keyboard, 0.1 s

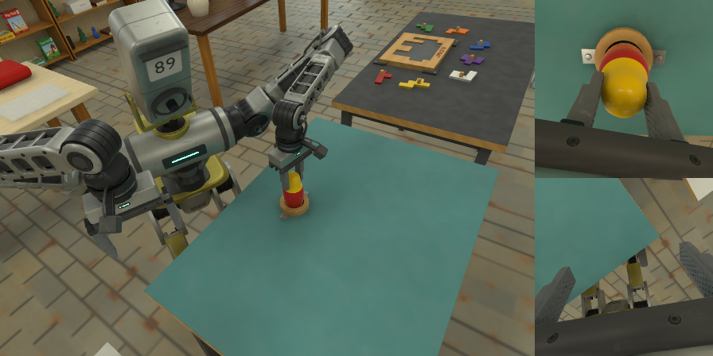R -274 473 368, 0 100 0, -88 0 -47, 110. L 4 630 644, 0 100 0, -74 0 -68, 42. Base. Camera 730, -7 69 72, 99 10 0

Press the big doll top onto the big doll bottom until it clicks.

L> f2 z27
